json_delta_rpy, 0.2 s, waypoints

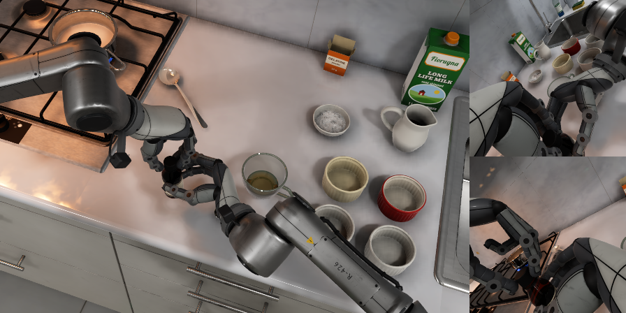R 614 53 1006, 0 95 -31, 100 0 0, 31, tips 15 26 134, 25 73 135, 6 74 135, -11 72 131. L 612 59 1055, 0 0 -100, -72 69 0, 21, tips 15 -29 134, 26 -66 136, 7 -66 136, -10 -43 71. Camera 120 -169 1867, 55 13 -82, 31 -95 6

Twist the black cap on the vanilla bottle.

{"right": {"position": {"x": 0.3, "y": -0.5, "z": 0.4}, "rotation": {"roll": -0.2, "pitch": 0.4, "yaw": -0.1}, "grip": 0.16, "thumb": {"thumb_x": 0.0, "thumb_y": 33.2, "thumb_z": -11.1}, "index": {"index_x": -2.5, "index_y": -18.0, "index_z": -5.0}, "middle": {"middle_x": -0.7, "middle_y": -10.2, "middle_z": -3.1}, "ring": {"ring_x": 0.1, "ring_y": -4.0, "ring_z": -1.3}}, "left": {"position": {"x": -0.3, "y": 0.3, "z": -0.4}, "rotation": {"roll": -0.1, "pitch": -0.5, "yaw": 0.0}, "grip": 0.01, "thumb": {"thumb_x": 3.4, "thumb_y": -35.0, "thumb_z": -13.4}, "index": {"index_x": -3.1, "index_y": 16.8, "index_z": -7.2}, "middle": {"middle_x": -1.0, "middle_y": 17.2, "middle_z": -8.6}, "ring": {"ring_x": 0.0, "ring_y": 0.0, "ring_z": -3.0}}}
